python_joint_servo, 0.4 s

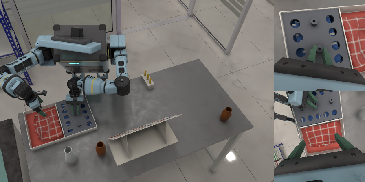R joints 131 43 -75 90 111 -103 -57, 521 -209 1045, -9 25 -96, 94 35 0, 100. L joints 125 8 -93 113 63 -91 102, 463 -41 899, 50 -4 -87, -6 -100 1, 20. Torso joints 348. Base. Camera 1434 255 2361, -61 6 -79, 6 100 4
right.servo_j([2.279, 0.754, -1.309, 1.575, 1.942, -1.800, -0.998])
right.gripper.move(0.100)
left.servo_j([2.180, 0.147, -1.631, 1.976, 1.095, -1.595, 1.785])
left.gripper.move(0.020)
torso.move(0.348)
base.move(0.000, 0.000, 0.000)

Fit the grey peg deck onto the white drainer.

right.servo_j([2.278, 0.754, -1.309, 1.574, 1.942, -1.800, -0.999])
left.servo_j([2.176, 0.138, -1.642, 1.975, 1.084, -1.597, 1.784])
left.gripper.move(0.000)
